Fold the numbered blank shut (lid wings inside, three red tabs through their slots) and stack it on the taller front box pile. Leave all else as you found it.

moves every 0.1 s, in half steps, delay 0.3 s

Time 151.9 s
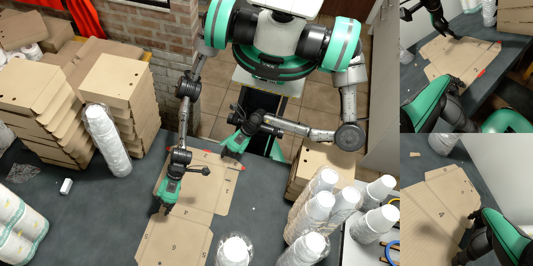C557 R471784361480597512474507404065t515492624i515601625m506544574r490540566l479539560e489742465 L531793422489596525563488577068t515513623i516404626m506457574r490460566l479461560e629726395

R519498524488530486500i500498499m500500501r500500501 L500492503i499495499
R520498527488530486500t500502500i500497500m499500500 L500492503i499488497
R520496527488532486500t500507501i500494501r499500500e521510513 L502492501i500488497
R520496527488532486500t500501500i500499500e509506512 L502492501i500492498
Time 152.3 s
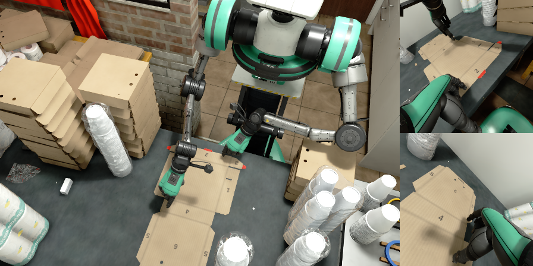C557 R475783365492599506453502412057t515497624i515595626m507544574r491540566l479539560e493746471 L531791422490596526563486577066t515513623i515407627m506457574r490460566l479461560e629725395

R521496525487530488500t500503500i500497499e505504514 L502492501i500496499
R521496525487530488500t500502499e508506513 L500492503497500500500
R520496527488532486500t500505498i500496496e512506511 L500490503
R520498527488532486500t500503497i500495492e514506511 L500490503
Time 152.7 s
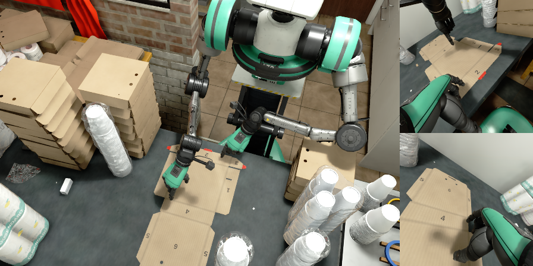C557 R480782370503600497434500425052t515501625i516591626m506544574r490540566l479539560e496749477 L531789422490596526563486577072t515513623i515395624m506457574r490460566l479461560e629724394

R521496525488530486500t499505492i499495492e509504512 L502490501
R521498525488530486500i499496492e502502511 L502492501
R520498527488530486500t500505490i500496492e502502511 L502492501
R520498527488530486500t501505491i501496493e510504510 L500488500
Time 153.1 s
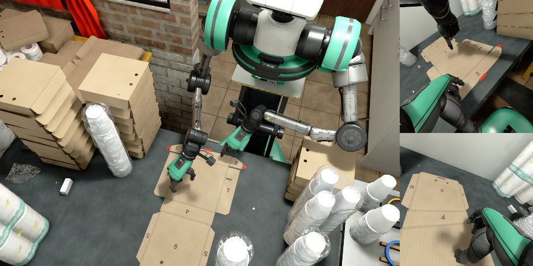C557 R484780375511598486419501442042t515506621i515584618m506544574r490540566l479539560e499750483 L531787422490596524563487577072t515513623i515394624m506457574r490460566l479461560e629724394

R520498527488532486500t501506492i501496494e516504509 L500484503
R523498527488532486500t501505495i501496497e518504509 L500482503
R523496527487530488500t499504500i500496499m500500499r500500499l500500499e511502508 L500480503
R523498527488530486500t500501499i500500499m501500500r501500500l500499500e504502508 L502480501
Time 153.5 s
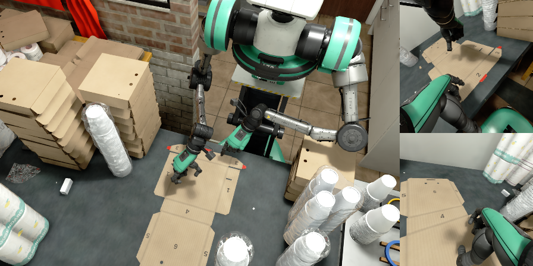C557 R488780380517595475408506462033t516513609i516579609m506544574r490540566l479539560e501751488 L531784422490596524563487577072t515513623i515394624m506457574r490460566l479461560e629723393

R518498523489526487500t500503499i500498500l500499500e499500504 L500484503
R511500513495514494500t501508497i501492497m500500498r500501499l500500499e498500496 L500492503
R504502505t500501499i500497500m499500500r499500500l500501500
Rt500504499i500497500
